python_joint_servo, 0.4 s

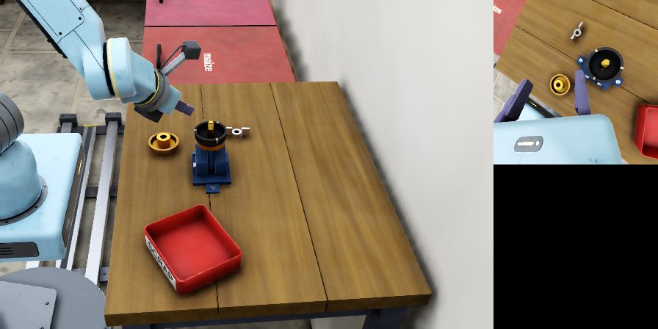R joints 24 2 -2 138 58 52 45, 425 -30 126, 54 48 -69, 65 -76 -1, 72. Torso joints 385. Camera 431 -836 666, 10 76 -64, 99 -10 4
arm.servo_j([0.412, 0.029, -0.029, 2.412, 1.008, 0.909, 0.782])
arm.gripper.move(0.072)
torso.move(0.385)

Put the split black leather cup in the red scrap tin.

arm.servo_j([0.412, 0.056, -0.043, 2.387, 1.264, 0.713, 0.868])
